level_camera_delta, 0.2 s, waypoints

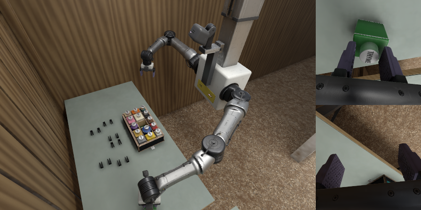R -85 788 1184, 0 100 0, 98 0 -18, 94. L -35 869 234, 0 100 0, 100 0 3, 42. Camera 961, 0 70 72, 100 0 0

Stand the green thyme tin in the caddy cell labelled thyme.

R500500500 L500506500500500500460
